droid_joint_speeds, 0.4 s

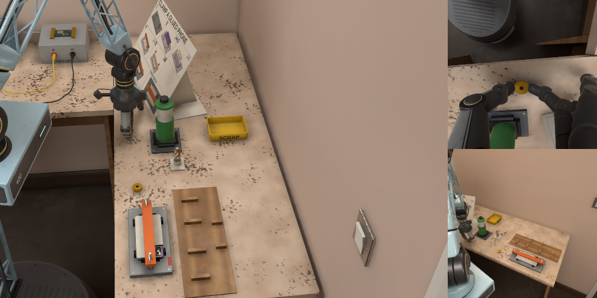R joints -53 34 -1 127 0 19 -42, 366 402 872, 0 0 -100, -8 100 0, 25, tips 0 -27 174, 30 115 165, 0 21 175, -30 115 165. Torso joints 543. Camera 750 -1173 2114, -3 77 -64, 100 7 4

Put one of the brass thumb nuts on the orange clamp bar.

[0.01, -0.09, 0.01, 0.01, -0.02, 0.08, -0.01, 0.94, 0.000, 0.003, 0.000, 0.000, -0.021, 0.013, 0.000, -0.004, 0.000, 0.000, -0.021, 0.012, 0.001]
